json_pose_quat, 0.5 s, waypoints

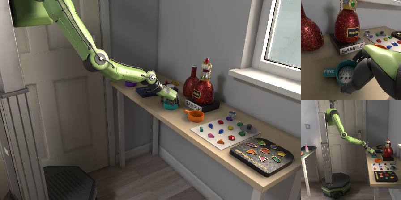R 564 -420 791, 39 21 -89, 49 -87 1, 50, tips 16 4 125, 15 94 127, 6 44 69, -10 41 61. Base. Camera -447 -1225 1378, 66 63 -41, 69 -72 2
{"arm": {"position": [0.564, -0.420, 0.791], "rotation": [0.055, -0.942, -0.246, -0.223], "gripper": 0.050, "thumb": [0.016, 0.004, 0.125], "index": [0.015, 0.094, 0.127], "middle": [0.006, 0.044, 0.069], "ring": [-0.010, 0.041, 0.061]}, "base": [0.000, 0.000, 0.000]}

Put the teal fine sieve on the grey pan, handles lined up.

{"arm": {"position": [0.567, -0.418, 0.791], "rotation": [0.004, -0.902, -0.432, -0.015], "gripper": 0.034, "thumb": [0.015, 0.014, 0.125], "index": [0.015, 0.086, 0.128], "middle": [0.006, 0.044, 0.064], "ring": [-0.010, 0.042, 0.056]}}
